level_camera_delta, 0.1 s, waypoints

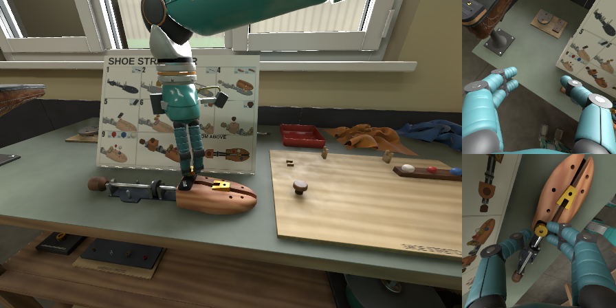R -84 179 307, 1 100 -2, 41 -2 -91, 24, tips 0 -21 145, 12 20 147, -12 20 146. L -395 -6 263, -23 79 58, 93 0 37, 69, tips 0 44 145, 12 -43 147, -12 -43 147. Base. Head -7 28. Camera 253, 0 46 89, 100 0 0

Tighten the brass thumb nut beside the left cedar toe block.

R500500500500447501499t500500500i500499500m500500500 L500500500500500500501i500500500m500500500 B500500500 E504500
